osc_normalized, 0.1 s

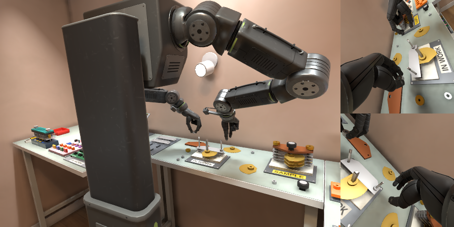R 381 -192 121, 0 0 -100, 100 0 0, 25, tips 12 21 104, 20 59 105, 5 58 105, -9 34 53, -18 33 48. L 425 -13 120, 0 1 -100, -38 93 0, 7, tips 13 -29 104, 20 -49 105, 5 -49 105, -9 -34 48, -18 -34 44. Base. Camera -497 -403 425, 85 48 -20, 47 -88 -8

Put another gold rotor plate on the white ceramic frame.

[-0.023, -0.057, -0.037, 0.004, 0.001, -0.133, 0.09, 0.000, 0.000, 0.000, 0.000, 0.000, 0.000, 0.000, 0.000, 0.000, 0.000, 0.000, 0.000, 0.000, 0.000, 0.000, -0.013, -0.032, 0.011, 0.000, 0.000, 0.000, 1.00, 0.000, 0.000, 0.000, 0.000, 0.000, 0.000, 0.000, 0.000, 0.000, 0.000, 0.000, 0.000, 0.000, 0.000, 0.000, 0.000, 0.000, 0.000]
